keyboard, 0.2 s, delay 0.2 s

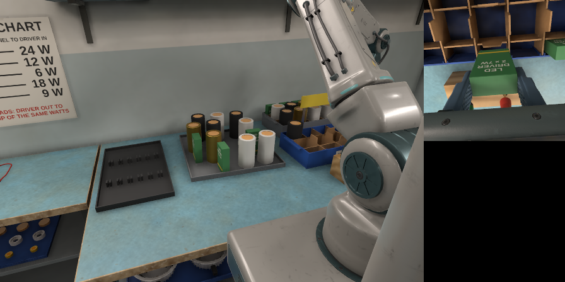R 470 311 795, 0 100 -1, 95 0 31, 51. Base. Camera 486, -1 45 89, 100 3 0

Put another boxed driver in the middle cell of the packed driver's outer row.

> f28 x10
